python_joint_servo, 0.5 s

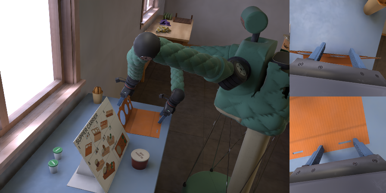R joints 78 1 -111 119 -137 82 -79, 453 248 17, 38 18 -91, 44 -90 0, 90. L joints -48 125 21 124 63 -48 94, 669 414 127, 36 12 -93, 35 -94 1, 72. Torso joints 704. Base. Camera -243 1596 972, 47 -75 -47, -82 -57 10
right.servo_j([1.363, 0.024, -1.944, 2.079, -2.390, 1.426, -1.375])
right.gripper.move(0.090)
left.servo_j([-0.846, 2.173, 0.365, 2.171, 1.092, -0.838, 1.642])
left.gripper.move(0.072)
torso.move(0.704)
base.move(0.000, 0.000, 0.000)

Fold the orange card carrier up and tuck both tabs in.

right.servo_j([1.358, 0.018, -1.953, 2.063, -2.392, 1.429, -1.376])
left.servo_j([-0.780, 2.066, 0.285, 2.301, 1.149, -0.769, 1.531])
left.gripper.move(0.110)
